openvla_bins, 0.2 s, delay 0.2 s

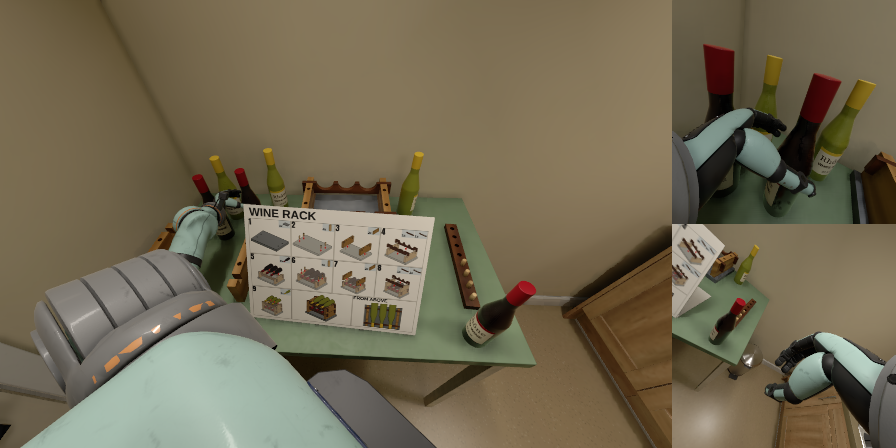R 423 190 207, 2 69 73, 33 -69 64, 26, tips 12 20 105, 20 59 105, 6 59 105. L -279 -72 754, 62 -8 78, 70 51 -50, 76, tips 13 5 105, 20 -83 105, 5 -84 105. Base. Head 42 46. Camera 639, -2 -68 -73

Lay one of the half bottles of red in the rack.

128 128 128 128 128 128 83 128 128 128 128 128 128 128 128 128 131 136 140 128 128 128 241 128 128 128 128 128 128 128 128 128 128 128 128 128 128
